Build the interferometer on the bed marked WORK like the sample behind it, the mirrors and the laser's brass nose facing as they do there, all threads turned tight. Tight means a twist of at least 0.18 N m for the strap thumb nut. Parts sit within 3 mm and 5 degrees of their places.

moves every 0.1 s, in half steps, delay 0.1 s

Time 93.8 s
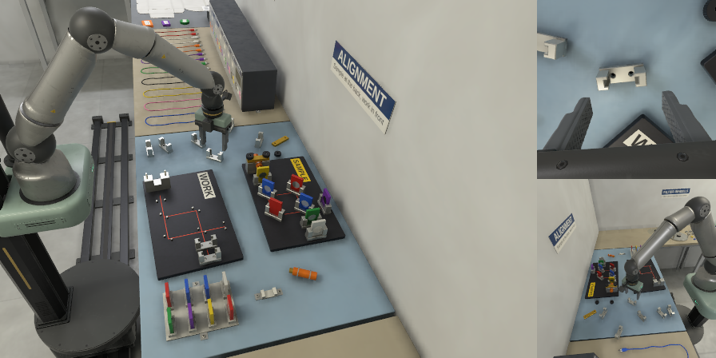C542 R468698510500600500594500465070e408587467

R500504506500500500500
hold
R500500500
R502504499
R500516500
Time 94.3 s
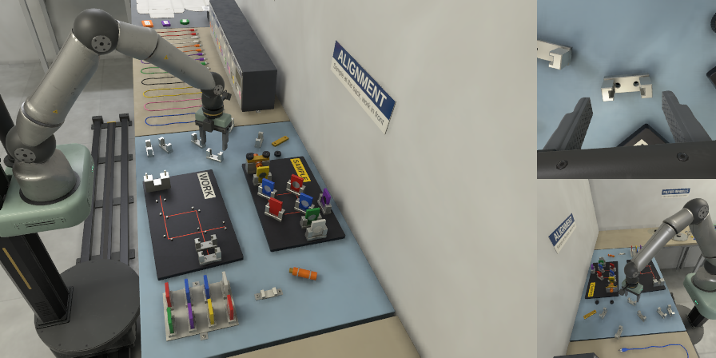C542 R468700511500600500594500465070e408587468

R500530500
R500538500
R499538498
R499528498
R500518500
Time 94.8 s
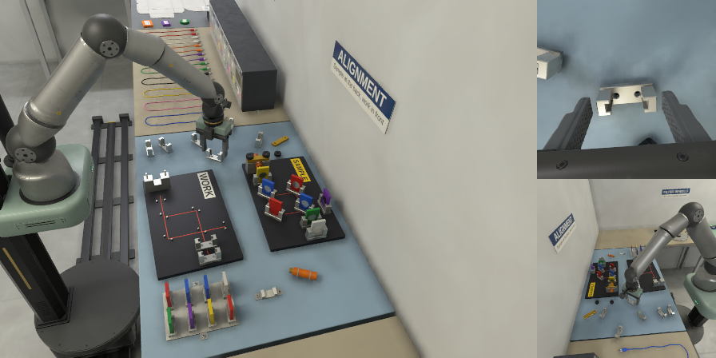C542 R468708511500600500594500465070e412591470

R500508500
hold
hold
R500500500500500500460
R500500500500500500460
R500500500500500500460
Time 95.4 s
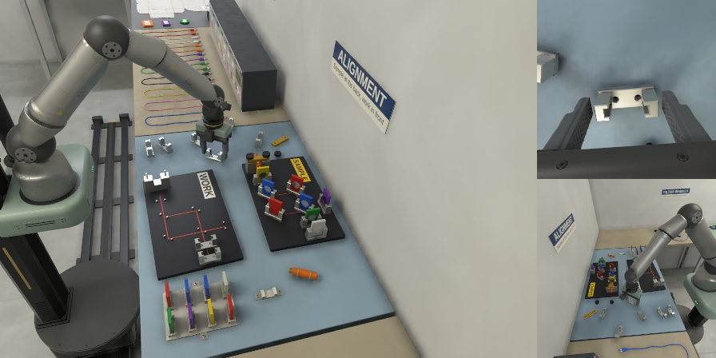C542 R468709511500600500594500465057e413591470

R500500500500500500490
R500500500500500500490
R500500500500500500490
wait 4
R499478490
R493456473
R485454442500502500500
R481466416
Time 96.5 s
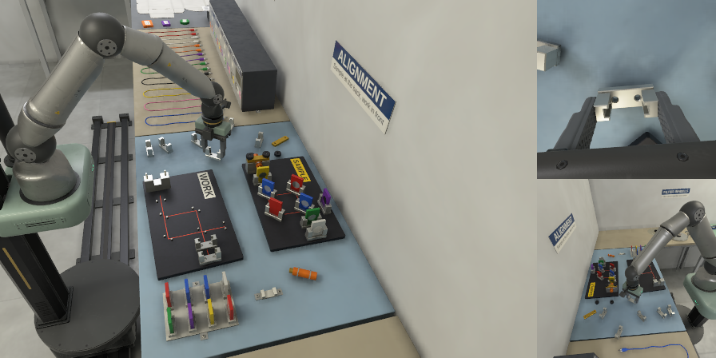C542 R466703507500600500594500465057e407586465

R478478402500502500500
R477488398500504500500
R476492396
R476494396501502502500
R479494397500502500500
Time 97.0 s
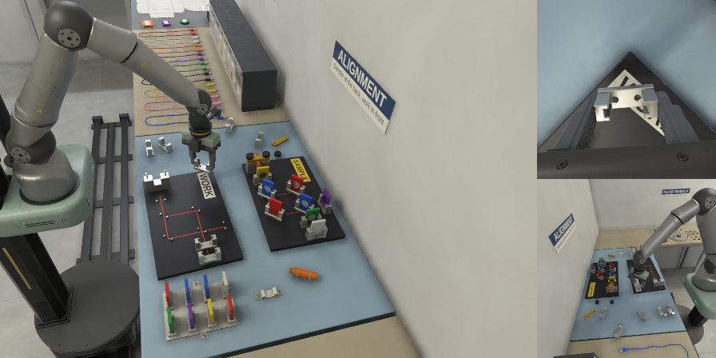C542 R459698476500600500593500462057e396579453

R479494397498504501500
R476492396
R476492396500502500500
R476494396500504500500
R477494398
